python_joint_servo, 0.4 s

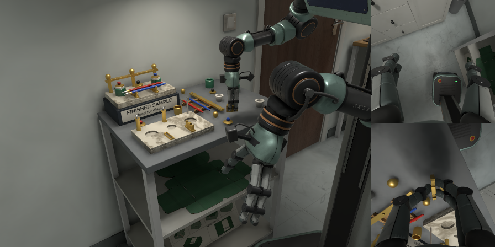R joints -31 33 122 30 -86 -63, 258 -331 56, -1 3 -100, 18 98 3, 2, tips 0 -10 145, 12 10 146, -12 10 146. L joints -13 1 125 1 -87 91, 430 240 142, 42 0 -91, 0 -100 0, 126, tips 0 75 145, 12 -74 147, -12 -74 147. Torso joints 882. Base. Camera 584 670 534, -12 -88 -46, -98 17 -6
right.servo_j([-0.545, 0.584, 2.125, 0.522, -1.510, -1.096])
right.gripper.move(0.002)
right.move_thumb(0.000, -0.010, 0.145)
right.move_index(0.012, 0.010, 0.146)
right.move_middle(-0.012, 0.010, 0.146)
left.servo_j([-0.223, 0.025, 2.183, 0.023, -1.526, 1.586])
left.gripper.move(0.126)
left.move_thumb(0.000, 0.075, 0.145)
left.move_index(0.012, -0.074, 0.147)
left.move_middle(-0.012, -0.074, 0.147)
torso.move(0.882)
base.move(0.000, 0.000, 0.000)

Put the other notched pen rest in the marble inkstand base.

right.servo_j([-0.197, 0.342, 1.985, 0.445, -1.747, -0.870])
right.gripper.move(0.000)
right.move_thumb(0.000, 0.007, 0.135)
right.move_index(0.012, -0.005, 0.140)
right.move_middle(-0.012, -0.003, 0.140)
